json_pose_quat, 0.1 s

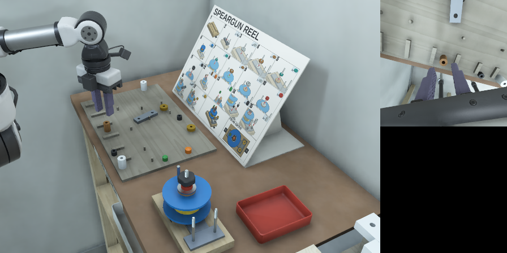R 553 182 942, 0 -1 -100, 31 -95 1, 29. Base. Camera 191 -638 1503, 51 64 -58, 78 -62 0
{"arm": {"position": [0.553, 0.182, 0.942], "rotation": [0.004, 0.987, 0.159, 0.000], "gripper": 0.029}, "base": [0.000, 0.000, 0.000]}

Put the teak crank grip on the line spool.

{"arm": {"position": [0.554, 0.183, 0.936], "rotation": [0.002, 0.987, 0.158, 0.001]}}
